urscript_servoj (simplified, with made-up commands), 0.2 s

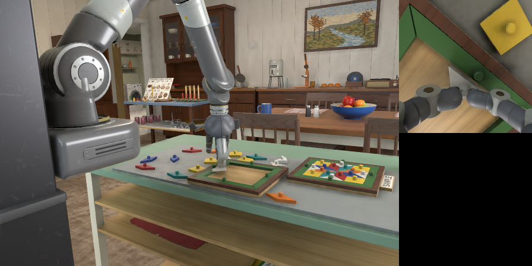R joints 3 36 0 117 -5 30 -56, 538 -21 48, 3 2 -100, 73 68 3, 4, tips 0 -16 158, 30 126 155, 0 12 160, -30 126 156. Torso joints 738. Base. Camera -268 -619 357, 75 64 -19, 64 -77 -4
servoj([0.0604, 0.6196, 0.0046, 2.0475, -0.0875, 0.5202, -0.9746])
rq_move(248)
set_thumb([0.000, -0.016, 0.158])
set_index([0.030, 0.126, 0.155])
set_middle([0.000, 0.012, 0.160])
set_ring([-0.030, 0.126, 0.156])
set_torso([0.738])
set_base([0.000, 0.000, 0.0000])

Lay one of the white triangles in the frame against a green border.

servoj([0.0574, 0.6306, 0.0051, 2.0466, -0.0844, 0.5071, -0.9685])
rq_move(255)
set_thumb([0.000, -0.011, 0.155])
set_index([0.030, 0.126, 0.156])
set_middle([0.000, 0.004, 0.156])
set_ring([-0.030, 0.126, 0.155])
set_base([0.000, 0.000, 0.0004])
